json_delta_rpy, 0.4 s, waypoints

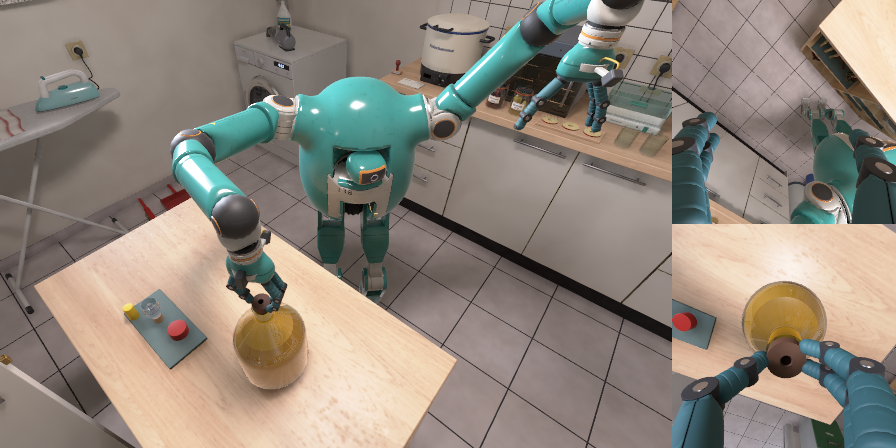R 577 -237 1054, 0 1 -100, 23 97 1, 29, tips 0 -23 145, 12 23 146, -12 24 147. L 348 369 1325, 0 0 -100, 0 -100 0, 126, tips 0 75 145, 12 -74 147, -12 -74 147. Base. Camera 985 -88 1668, -72 1 -70, 2 100 0

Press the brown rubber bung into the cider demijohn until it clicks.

{"right": {"position": {"x": -0.7, "y": -1.2, "z": -17.1}, "rotation": {"roll": -0.1, "pitch": 0.1, "yaw": 0.0}, "grip": 0.11, "thumb": {"thumb_x": 0.0, "thumb_y": 28.0, "thumb_z": -13.0}, "index": {"index_x": 0.0, "index_y": -21.0, "index_z": -7.0}, "middle": {"middle_x": 0.0, "middle_y": -24.0, "middle_z": -9.2}}, "left": {"position": {"x": -0.4, "y": -0.4, "z": 0.6}}, "base": {"forward": 0.1, "left": 0.0, "turn_left": 0.0}}
